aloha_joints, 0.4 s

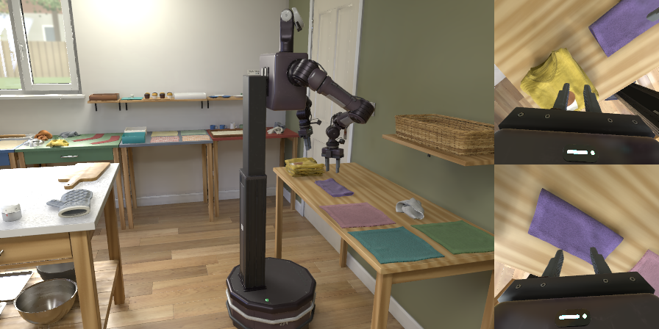R joints 56 20 -98 96 -73 -37 130, 329 -31 112, 5 -3 -100, 55 -83 5, 50. L joints 66 73 -110 132 -47 -36 -87, 288 221 183, 17 -9 -98, -65 -76 -4, 26. Torso joints 932. Base. Camera -556 -1789 676, 22 94 -27, 97 -23 0
[1.147, 1.273, -1.918, 2.300, -0.817, -0.637, -1.521, 0.24, 0.971, 0.342, -1.715, 1.670, -1.274, -0.650, 2.269, 0.46, 0.932, 0.000, 0.000, 0.000]

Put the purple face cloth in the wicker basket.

[1.148, 1.275, -1.917, 2.302, -0.819, -0.636, -1.519, 0.24, 1.010, 0.324, -1.786, 1.669, -1.225, -0.650, 1.986, 0.46, 0.931, 0.000, 0.000, 0.000]
